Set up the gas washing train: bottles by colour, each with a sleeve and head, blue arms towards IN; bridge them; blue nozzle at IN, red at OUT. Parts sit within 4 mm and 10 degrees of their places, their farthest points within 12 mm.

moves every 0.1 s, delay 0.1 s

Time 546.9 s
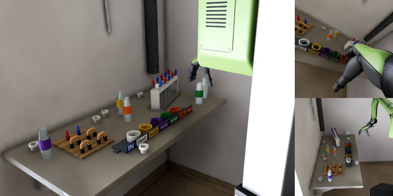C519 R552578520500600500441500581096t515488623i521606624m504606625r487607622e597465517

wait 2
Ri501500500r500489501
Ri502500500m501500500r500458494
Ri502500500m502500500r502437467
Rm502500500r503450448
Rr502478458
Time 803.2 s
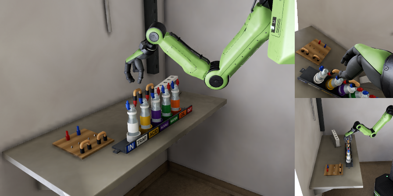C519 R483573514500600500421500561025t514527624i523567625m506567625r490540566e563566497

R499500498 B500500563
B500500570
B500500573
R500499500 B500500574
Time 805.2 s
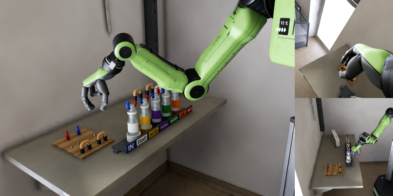C519 R455579454500600500404500530025t514527624i523567625m506567625r490540566e537567472

R494532541500515500500
R493532541500514500500
R493532542500513500500
R494532542500512501500
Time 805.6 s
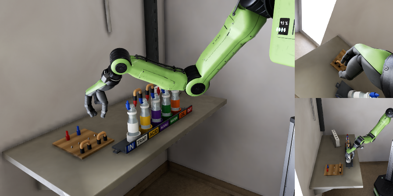C519 R451594473501600500414501551025t514527624i523567625m506568625r490540566e540565483

R494531542500511501500
R494531542500510500500
R494530541500509500500
R494529539500508500500
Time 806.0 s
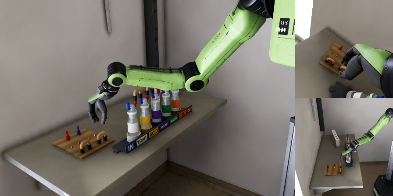C519 R448606488501600500422501563025t514527624i523567625m506568625r490540566e540564486

R495526535500506500500
R497520528500504501500
R498513520
R500507511
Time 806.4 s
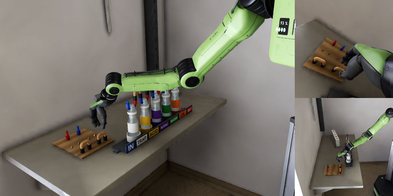C519 R445617502500600500429501570025t514527624i523567625m506568625r490540566e537561488

R500502504500500500500
hold
hold
R501499499500500500500
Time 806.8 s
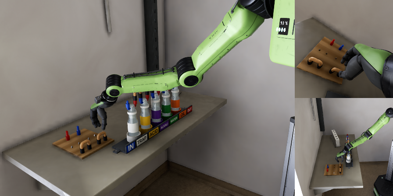C519 R445619505500600500429500570025t514527624i523567625m506568625r490540566e536560488

hold
R500505500500499500500t501500500i500501500
R500515501500497500500t501505499i500498500m500497499r500500499
R500520500500495500500t501500500i500501500m500499500r500500501
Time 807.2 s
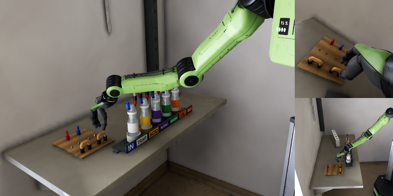C519 R445621505500600500428500570025t515527624i523568625m506567625r490540566e536560488

R500519500500496500500t501506499i500497499m500497499r500500499
R500512500500497500500t501511498i500495499m500495499r500500497
R501505500t501514497i499493499m500494498r500500497
Rt499495502i500501501m500501501r500500502
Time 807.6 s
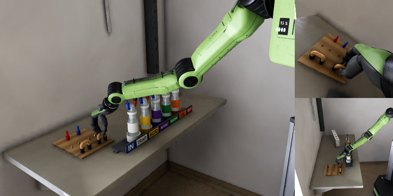C519 R445627505500600500425500566009t516538622i523563624m506562624r490540563e535560486

Ri501502502m500503502r500500503
Rt499498501i501501501m500500501r500500502
Rt501510497i500495498m500495498r500500498
Rt500503500i500496500m500497500r500500501
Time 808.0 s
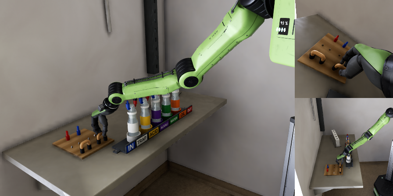C519 R445627506500600500425500566013t515535623i524563625m506562624r490540565e536560486

Rt500501501i500496500m500497501r500500501
Rt500499500i500501500m500501500r500500501
Rt501507498i499499499m500498499r500500498
Rt501513495i499496498m500495497r500500497
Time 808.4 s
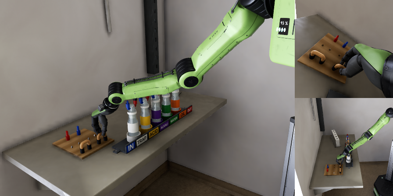C519 R445627506500600500425500566011t515535624i524561625m506561625r490540566e536560486

Rr500500497
Rt501512496i499493498m500493497r500500497
Rt501511496r500500497
Rr500500497
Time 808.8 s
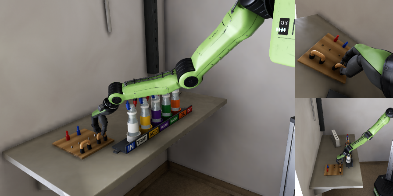C519 R445627506500600500425500566007t516538623i523561625m507560624r490540562e536560486

Rr500500497
Rr500501497
R500494500500501500500
R500483499500504500500
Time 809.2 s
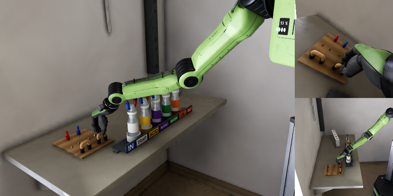C519 R445627506500600500425500566007t516538623i523560625m507560624r490541558e536560486

R502474493500504500500r500501498
R505471483
R509473470500498500500
R512476459500493500500
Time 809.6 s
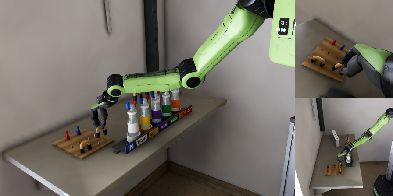C519 R446617501500600500427500569007t516538623i523560625m507560624r490542556e538561488

R514479452500489500500
R514480450500486500500
R514481449500485500500
R514481449500484499500
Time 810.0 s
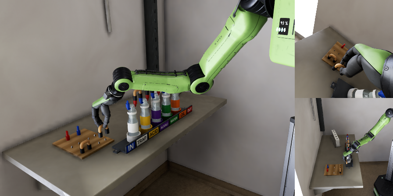C519 R453607482499600500417499556007t516538623i523560625m507560624r490542556e545566487

R514481449500483499500
R513480449500483500500
R514480450500482500500
R514481450500482500500
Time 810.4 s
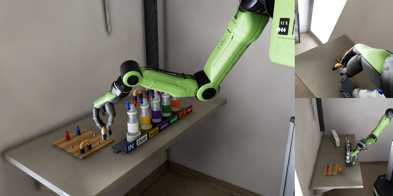C519 R460598459499600500405499530007t516538623i523560625m507560624r490542556e550572478

R514481450500482500500
R513480450500481500500
R513481452500481499500
R513483455500482499500
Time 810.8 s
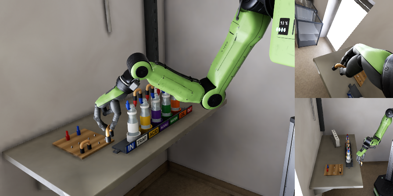C519 R466591442499600500400499507007t516538623i523560625m507560624r490542556e551575469

R511485462499485500500
R508488471499489500500
R505493481500493500500
R502497491500496500500
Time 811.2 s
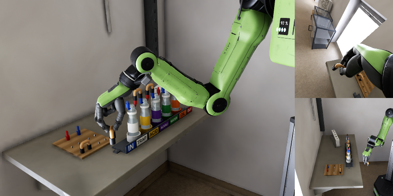C519 R471585428500600500401500487007t516538623i523560625m507560624r490542556e551576457

hold
hold
hold
B500500498
B500500493
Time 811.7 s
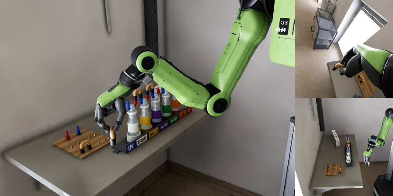C519 R471585426499600500401499485007t516538623i523560625m507560624r490542556e551576455

B500500485
B500500476
R501500501 B500500468
B500500460
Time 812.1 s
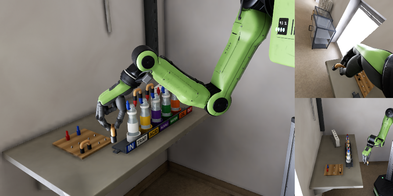C519 R471585432500600500401500489007t516538623i523560625m507560624r490542556e553576457

B500500453
R500500501 B500500446
R500500501500501500500 B500500440
B500500434
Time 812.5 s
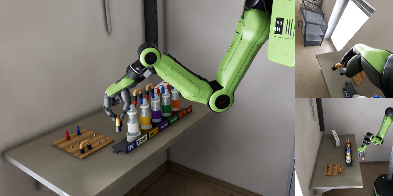C519 R475585454499600500400499504007t516538623i523560625m507560624r490542556e560576468

B500500429
B500500425
B500500422
B500500418
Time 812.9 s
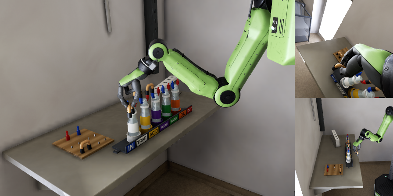C519 R483585479500600500403500523007t516538623i523560625m507560624r490542556e568576476

B500500416
B500500414
B500500414
B500500414
